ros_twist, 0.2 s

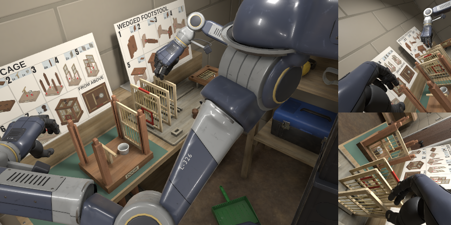R 541 -186 211, 42 -5 -90, 18 98 3, 18, tips 15 31 125, 24 64 126, 6 63 125, -10 40 66, -21 39 59. L 518 355 308, 25 -51 -82, -36 73 -57, 34, tips 15 -22 124, 21 -71 126, 4 -71 126, -13 -72 122, -28 -74 109. Base. Camera -2 604 751, 44 -66 -61, -85 -52 -5

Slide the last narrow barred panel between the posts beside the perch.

right_twist: {linear: {x: -0.005, y: 0.001, z: -0.083}, angular: {x: 0.00, y: 0.00, z: 0.00}}
right_gripper: {position: 0.018}
right_thumb: {thumb_x: 0.000, thumb_y: 0.000, thumb_z: 0.000}
right_index: {index_x: 0.000, index_y: 0.000, index_z: 0.000}
right_middle: {middle_x: 0.000, middle_y: 0.000, middle_z: 0.000}
right_ring: {ring_x: 0.000, ring_y: 0.000, ring_z: 0.000}
right_little: {little_x: 0.000, little_y: 0.000, little_z: 0.000}
left_twist: {linear: {x: 0.000, y: 0.000, z: 0.000}, angular: {x: 0.00, y: 0.00, z: 0.00}}
left_gripper: {position: 0.035}
left_thumb: {thumb_x: 0.000, thumb_y: 0.000, thumb_z: 0.000}
left_index: {index_x: 0.000, index_y: 0.000, index_z: 0.000}
left_middle: {middle_x: 0.000, middle_y: 0.000, middle_z: 0.000}
left_ring: {ring_x: 0.000, ring_y: 0.000, ring_z: 0.000}
left_little: {little_x: 0.000, little_y: 0.000, little_z: 0.000}
cmd_vel: {linear: {x: 0.000, y: 0.000}, angular: {z: 0.00}}
